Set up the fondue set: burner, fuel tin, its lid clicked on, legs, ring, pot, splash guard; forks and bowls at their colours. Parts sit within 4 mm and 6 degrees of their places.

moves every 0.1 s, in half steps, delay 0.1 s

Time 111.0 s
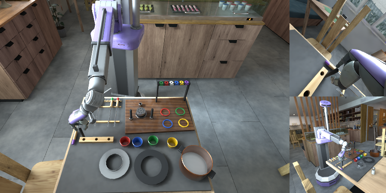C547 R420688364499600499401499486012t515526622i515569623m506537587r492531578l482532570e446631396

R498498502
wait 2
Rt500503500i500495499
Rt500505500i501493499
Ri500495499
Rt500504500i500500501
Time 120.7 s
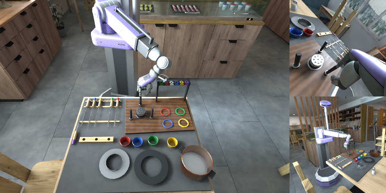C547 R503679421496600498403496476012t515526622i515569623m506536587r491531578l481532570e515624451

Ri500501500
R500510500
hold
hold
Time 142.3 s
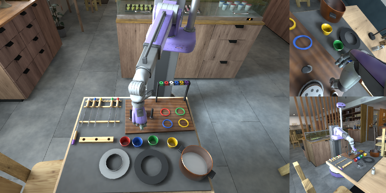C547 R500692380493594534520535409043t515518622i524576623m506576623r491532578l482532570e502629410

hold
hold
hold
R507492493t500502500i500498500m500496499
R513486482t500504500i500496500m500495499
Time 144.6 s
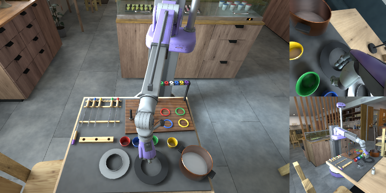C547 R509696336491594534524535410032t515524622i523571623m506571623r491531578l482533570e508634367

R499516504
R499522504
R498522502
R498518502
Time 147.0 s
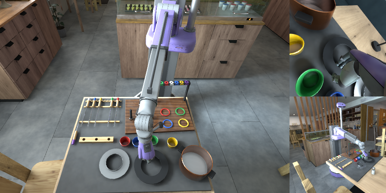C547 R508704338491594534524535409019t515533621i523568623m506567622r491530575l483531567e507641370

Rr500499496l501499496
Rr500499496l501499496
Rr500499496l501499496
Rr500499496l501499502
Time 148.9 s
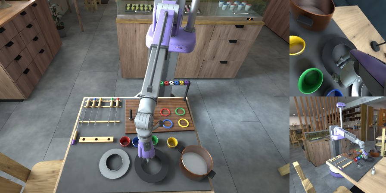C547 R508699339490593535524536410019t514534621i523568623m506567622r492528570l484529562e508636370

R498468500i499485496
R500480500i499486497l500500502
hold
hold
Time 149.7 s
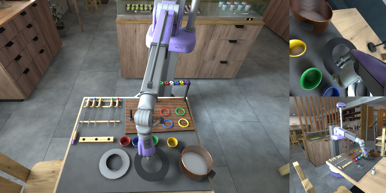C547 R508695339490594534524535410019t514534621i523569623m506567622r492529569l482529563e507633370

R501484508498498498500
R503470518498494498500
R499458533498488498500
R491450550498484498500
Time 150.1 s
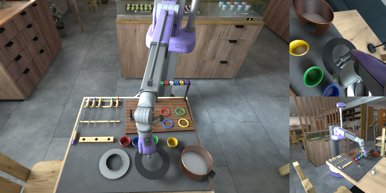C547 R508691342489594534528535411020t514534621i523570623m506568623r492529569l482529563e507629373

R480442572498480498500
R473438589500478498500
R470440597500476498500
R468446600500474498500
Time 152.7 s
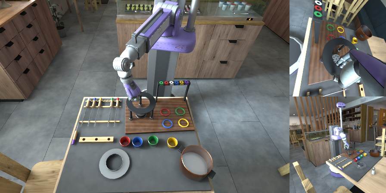C547 R486674411475594524577535446020t514534621i523570623m506568623r492529569l482529563e488614432

hold
R500496502
hold
hold
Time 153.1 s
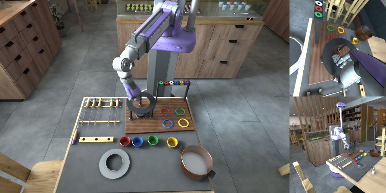C547 R486674411475594525577535446020t514534621i523570623m506568623r492529569l482529563e487614432

R500498502
R500502502
R500506502
R500508502
R500506502
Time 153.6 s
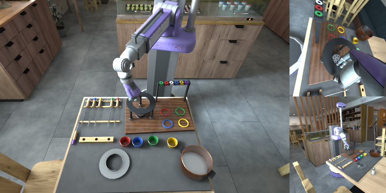C547 R486676411475594525577535446020t514534621i523570623m506568623r492529569l482529563e487615432

R500504502
hold
hold
hold
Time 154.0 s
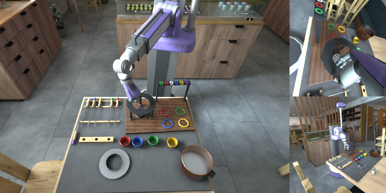C547 R486677411475594525577535446020t514534621i523570623m506568623r492529569l482529563e487616432

hold
hold
R500502500
R500508500
R500508500
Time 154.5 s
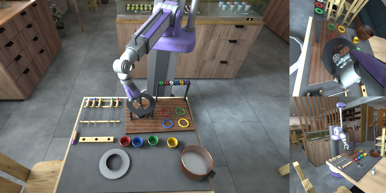C547 R486678411475594525577535446020t514534621i523570623m506568623r492529569l482529563e487617432

R500504502
hold
R500498502
hold
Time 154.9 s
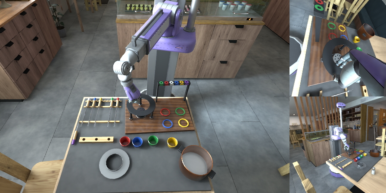C547 R486679411475594525577535446020t514534621i523570623m506568623r492529569l482529563e487618432

hold
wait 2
R500498502500500500500t504525488i499489498m500486494
Rt501509497i500496500m500495499r500500499l500500501
Rt500499500i500501500m500501500r500500499l500500499
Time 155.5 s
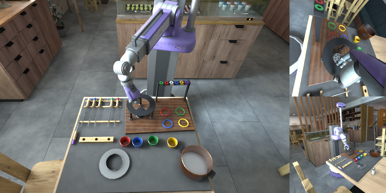C547 R486680411474593525577536446020t515534621i523570623m506568623r492529569l482529563e488618432

Rr499500500l501500500
Rt500499500i500501500m500501500r499500500l501500500
Rt500499500i500501500r500500501
Rt500497500i500503500m500503500r501500500
Rt500491500i500505499m500507499r500501502l500501502
Rt501484500i500508499m500510499r499502504l501501503
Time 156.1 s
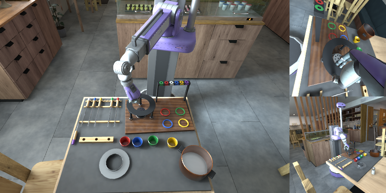C547 R486679411475594525577535446027t514531621i523573623m506571623r492529570l482529563e487618432

Rt501486501i500505500m500507500r499502505l500503505
Rt500494501i500502500m500502500r499501505
Rt500500501i500498500m500499500r500501503l500502504
Ri500497500m500497500r500501502
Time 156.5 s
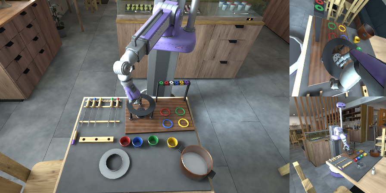C547 R486679411475594525577535446046t515517622i523579623m506579623r491531576l482531568e487618432

Rr500500502l500501502
Rr500500501l500501502
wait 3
R502492500
R506484497
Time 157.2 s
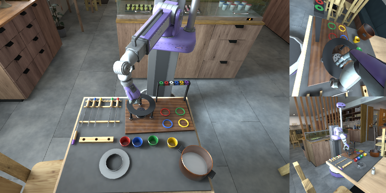C547 R486679411475594525577535446043t515518622i523576623m506576623r491531578l482532570e488618432

R509470495
R511458492
R507458495
R502468500
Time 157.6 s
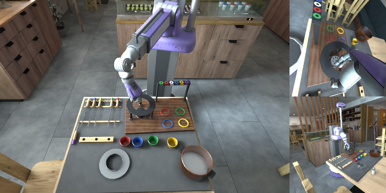C547 R488672410475594525577535446043t515518622i523576623m506576623r491531578l482532570e489612431

R500482502
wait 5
Rt500497500i500504500m500502500r500500501
Rt500489502i500513500m500509502r499503513l500501506
Rt500479501i499521497m499519501r497520534l497513524
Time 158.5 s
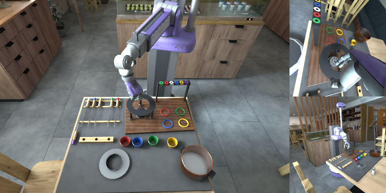C547 R488670410475594525577535446046t515517622i523579623m506578623r491531579l482532571e489610431

Rt500477500i498522496m498523500r496554541l492540534
Rt500482498m498519499r497566527l490560522
Rm499511499r499551508l493554505
Rr500525497l497532494
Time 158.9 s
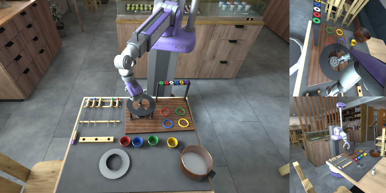C547 R488670410475594525577535446093t515492623i521602619m504602623r487589623l473580605e489610431

Rr500510497
R500498500t500502500i500498501m500499500r500503499l501501500
R504490497498504500500t500506500i500495502m500495500r500497499l501496502
R509484493496508501500t500509500i500492502m500492500r500492500l501493503
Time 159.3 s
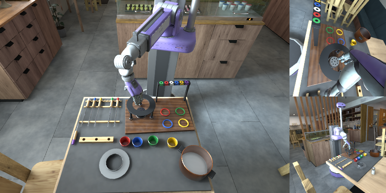C547 R488670410475594525577535446093t515491622i521602620m504604623r487604620l472599600e490610431

R522482483494516501500t500510500i500491502m500490500r500490500l500492504
R532484473492522501500t500510500i500490502m500489500r500490500l500492503
R545488461488530502500t500511500m500489500r500490500l500494502
R554492454486534502500t500511500i500492501m500489500r500489500l500493502
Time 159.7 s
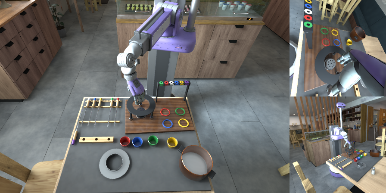C547 R494666405477594523569533435073t515503622i521591622m504592623r487592620l472589604e496607431

R561496448484536502500t500509500i500491501m500489500r500489500l500494502
R561498448484536502500t500507500i500490500m500489500r500489500
R561500448484536502500t500505500i500489500m500489500r500489500l500494501
R561500448484538502500t500505500i500491500m500495500r500495500l500492501
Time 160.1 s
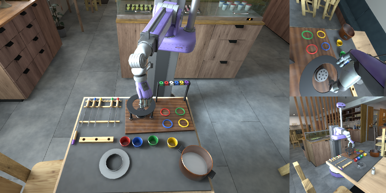C547 R506666394481596519549526417049t515514622i521579623m504578623r487578620l472583606e509608429

R561502448484538502500t500506500i500497500m500496500r500496500l500497501
R561504448484538502500t500501500i500499500l501498501
R559504449484536502500t501506498i500493499m500495499l501497501
R559504449484536502500t500497500i500498500m500499500
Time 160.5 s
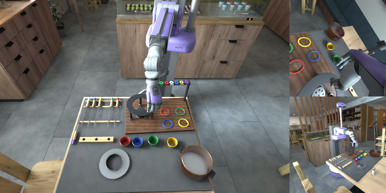C547 R519667383483598514524518405039t515519622i521574623m504572623r487573620l472577607e523610426

R561504448484536502500t500501500l500498500
R561506448484538502500i500501500
R561506448484538502500t501515497i500493499m500497499
R559506449484536502500t500501500i500501500m500501500
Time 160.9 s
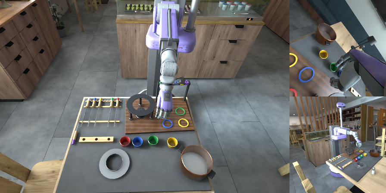C547 R532668372484598508498508400035t515521622i521571623m504571623r487573620l473574608e539613420

R561506448484536502500t500500501
R561506448484538502500
R559508451484538502500
R559508451484538502500
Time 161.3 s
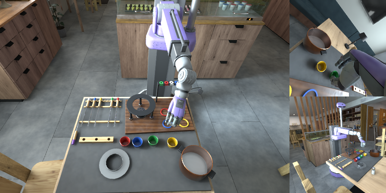C547 R544669361484599502472497404034t515523622i521572623m504572623r487573620l473574608e556617411

R559508449484538502500
R561508448484538502500
R559510449484536502500
R559510449484536502500
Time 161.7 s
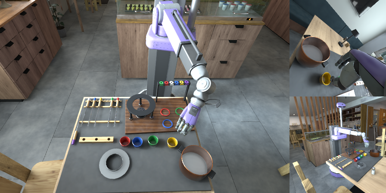C547 R557672350481598496447487416034t515523622i521572623m504572623r487573620l473574608e574622400

R559512449484536502500
R561512448486538500500
R559514451486538502500
R557514451486536502500
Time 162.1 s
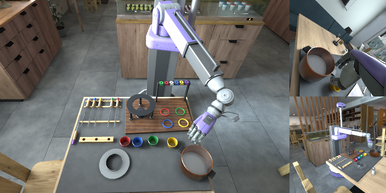C547 R570674339478597491427478435034t515523622i521572623m504572623r487573620l473574608e592627386

R550516456486532502500
R543514463488528502500
R531514475492520501500
R522512485494514501500
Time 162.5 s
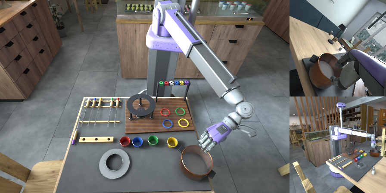C547 R580678330474596488416472455034t515523622i521572623m504572623r487573620l473574608e606633374

R511508492496510501500
R504504497
R498502500
hold
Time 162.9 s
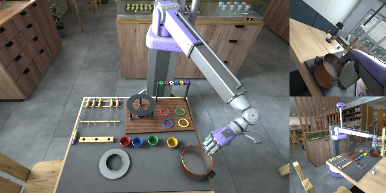C547 R582680328473595488413470460034t515523622i521572623m504572623r487573620l473574608e608635372

hold
hold
hold
R498510502
R498522502500502500500
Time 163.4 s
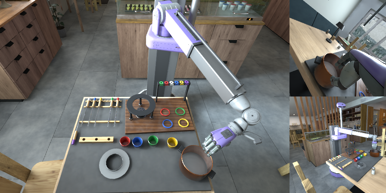C547 R582681329473596488413470460034t515523622i521572623m504572623r487573620l473574608e608636372

R498532502
R500536502
R500534502
R498532502
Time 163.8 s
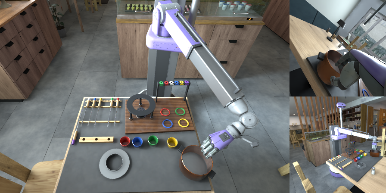C547 R582689329473595488413470461034t515523622i521572623m504572623r487573620l473574608e608642371

R498528500
R498524500
R498520502
R498514502
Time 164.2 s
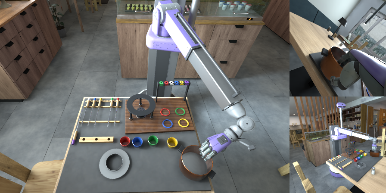C547 R582694328473595488413470461034t515523622i521572623m504572623r487573620l473575608e608647371

R498508502
hold
Rl499497500
R501504504l498496501
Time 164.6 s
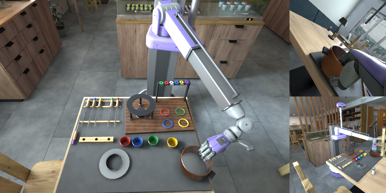C547 R582695328472595488413470460034t515523622i521572623m504572623r487573620l474578607e608648371

Rl498494501
Rl497495501
Rl498493501
Rl498493501
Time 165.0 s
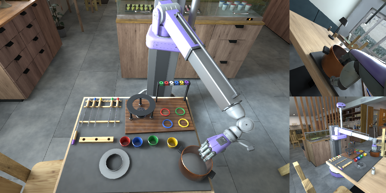C547 R582695328472595488413470460034t515523622i521572623m504572623r487573620l473577607e608648371

hold
Rt500504500i500497500m500496500r500495500l500499500
Rt500506500i500495500m500495500r500494500l500501500
Ri500495500m500495500r500494500
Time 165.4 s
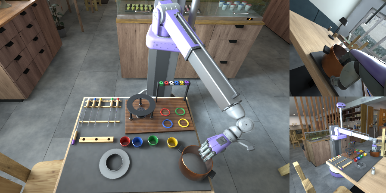C547 R582695328472595488413470460028t515526622i521570623m504569623r487569620l473577607e608648371

Rt500505500i500495500m500495500r500494500
Rt500505500i500495500m500495500r500494500l499498500
Rt500505500i500495500m500495500r500494500l499498500
Rt500505500m500495500r500493499l499499500
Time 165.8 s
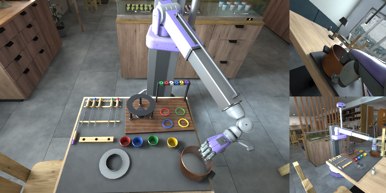C547 R582695328472595488413470460018t516532622i521565623m504564623r487563620l474578607e608648371

Rt499505500i500499500m500495500r500499499
Ri500501500m500495500l499500500
Rt500505500i500501500m500499500
Rt500505499
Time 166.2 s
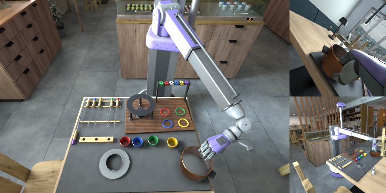C547 R582695328473595488413470460010t515538622i521565623m504560624r487563620l474580607e608648371

Rt500505500l499499500
Rt500504500m500499499r500499500l498499500
Rt500503500l499500500
Rt501505497i500496499m500495498r500498499l498503500
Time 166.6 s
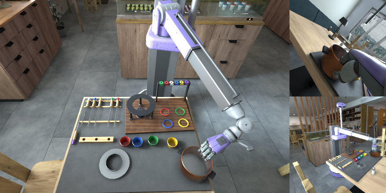C547 R582695328473595488413470460005t515543622i521565623m504561624r487564620l474582606e608648371

Rt502517490i499489497m500491497r501495499
Rt505528482i499482495m501487495r501494498l499500500
Rt505529480i499483494m501486494r501493498l499497501
Rt505528481i499485495r500493498
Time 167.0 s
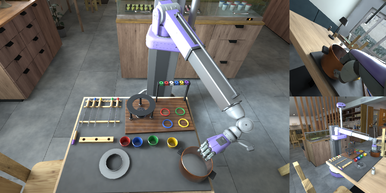C547 R582695328473596488413470460000t515546620i521559622m505560623r488563620l474584606e608648371

hold
Rt505528482i500487496l499497501
hold
hold
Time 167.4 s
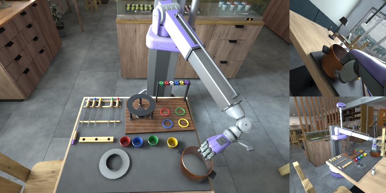C547 R582695328473596488413471460000t515546620i520559622m504559623r487563620l473582606e608648371

Rl499500500
Rl498501500
hold
hold
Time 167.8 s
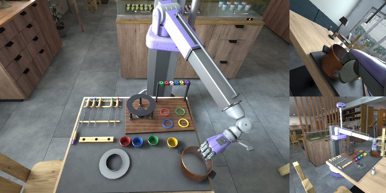C547 R582695328473596488413471460000t515546620i521559622m504559623r487562620l473583606e608648371

hold
Ri500486495
hold
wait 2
R501492504
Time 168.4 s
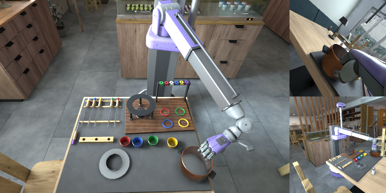C547 R582695328473596488413471460000t516546620i521559622m504559623r487562620l473583606e608648371

R499482504
R492466511498504500500
R481448523498508500500
R462430544498512500500
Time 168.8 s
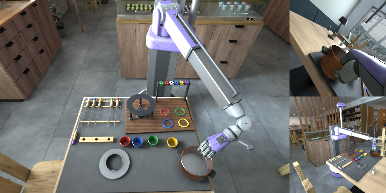C547 R580691330474596489412472462000t515544621i521560622m505557623r488561619l473584606e606644373

R444422561498516502500m500490495r500496499l500497501
R434416573499518504500i499485495r500497499l501497501
R432424575499518506500l502496501
R428434575499518506500
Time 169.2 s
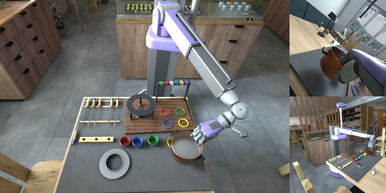C547 R568677344474596492408473472000t516544621i521559622m504557623r487561619l473581606e596630382

R427444578499518506500l501498500
R425448580499518506500l499500500
R423452582499518506500
R423456582501518506500l499502500
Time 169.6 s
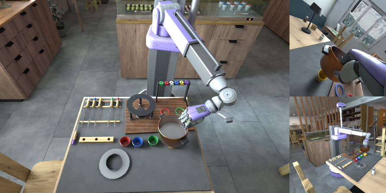C547 R552668360473596495405473484000t516544621i521560622m504557623r487561619l473581606e584622394

R421458583501518504500l498502500
R422464584501518506500l498502500
R422470584499518506500
R420476585501518506500l500499500
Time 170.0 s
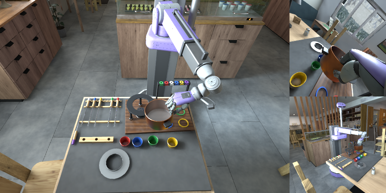C547 R536662377473596498404473496000t516544621i521560622m504557623r487561619l472584606e570617407

R420480585501518506500l501498500
R428488575501516506500
R441496563501514506500
R454502547501510506500
